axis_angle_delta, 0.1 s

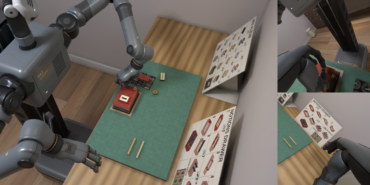R 439 -301 305, -1 0 -100, 97 25 0, 96, tips 17 -13 122, 29 106 123, 6 107 125, -18 107 121. L 371 209 90, 0 0 -100, 63 78 1, 4, tips 17 -31 107, 25 -58 109, 6 -45 63, -13 -42 57. Base. Camera 760 -568 1205, -22 55 -81, 93 38 0

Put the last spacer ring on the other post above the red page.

right position: 0.0 0.0 0.0; thumb: 0.0 0.0 0.0
left position: 0.0 0.0 -0.5; gripper: 0.1; thumb: 0.1 -0.5 -0.1; index: -0.1 0.5 -0.2; middle: 0.0 0.0 0.0; ring: 0.0 0.1 0.1
base: 0.0 0.0 0.0
